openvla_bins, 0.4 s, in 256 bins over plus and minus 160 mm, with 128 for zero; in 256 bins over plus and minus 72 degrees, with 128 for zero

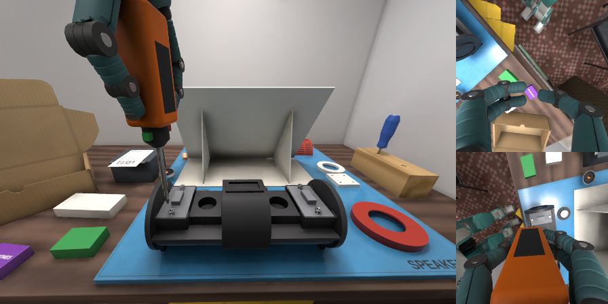R -86 -57 173, 0 93 37, 13 -37 92, 35, tips 0 -29 145, 12 24 146, -12 24 146. L -286 35 113, 0 92 40, -66 30 -69, 15, tips 0 17 129, 12 -15 131, -12 -15 131. Base. Head -9 23. Camera 1074, 0 -92 -39

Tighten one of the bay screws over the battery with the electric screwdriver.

128 135 134 129 128 128 41 128 128 128 128 128 128 128 128 128 128 128 128 128 128 128 30 128 128 128 128 128 128 128 128 128 128 128 128 128 128
